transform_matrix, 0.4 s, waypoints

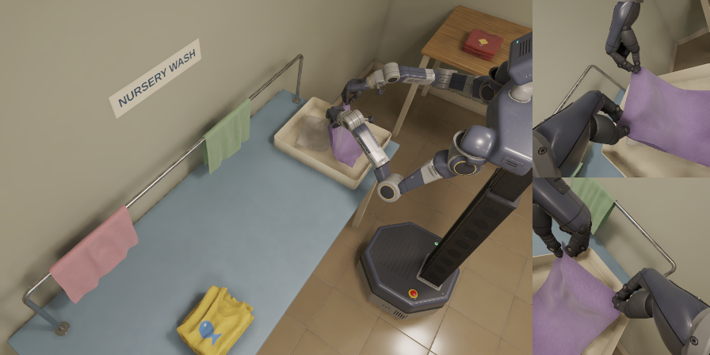R 619 -85 1029, 17 7 -98, 92 35 18, 0, tips 15 43 125, 24 48 125, 7 52 127, -10 43 56, -22 41 51. L 605 66 1014, 25 -11 -96, -64 73 -24, 0, tips 16 -37 125, 27 -52 126, 7 -51 126, -10 -43 56, -22 -42 51. Base. Camera 174 1280 2218, 33 -52 -79, -82 -57 3
right matrix: -0.352 0.921 0.169 0.619 0.936 0.345 0.066 -0.085 0.002 0.181 -0.983 1.029; gripper: 0.000; thumb: 0.015 0.043 0.125; index: 0.024 0.048 0.125; middle: 0.007 0.052 0.127; ring: -0.010 0.043 0.056; little: -0.022 0.041 0.051
left matrix: -0.728 -0.639 0.247 0.605 -0.676 0.729 -0.106 0.066 -0.112 -0.244 -0.963 1.014; gripper: 0.000; thumb: 0.016 -0.037 0.125; index: 0.027 -0.052 0.126; middle: 0.007 -0.051 0.126; ring: -0.010 -0.043 0.056; little: -0.022 -0.042 0.051
base: 0.000 0.000 0.000

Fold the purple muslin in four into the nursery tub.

right matrix: -0.373 0.911 0.175 0.656 0.928 0.366 0.070 -0.095 0.000 0.188 -0.982 0.988; thumb: 0.017 0.059 0.119; index: 0.022 0.042 0.123; middle: 0.006 0.043 0.122; ring: -0.010 0.044 0.055; little: -0.021 0.042 0.050
left matrix: -0.717 -0.650 0.251 0.636 -0.688 0.717 -0.109 0.060 -0.109 -0.251 -0.962 0.976; thumb: 0.017 -0.055 0.119; index: 0.021 -0.040 0.122; middle: 0.006 -0.043 0.122; little: -0.021 -0.042 0.051
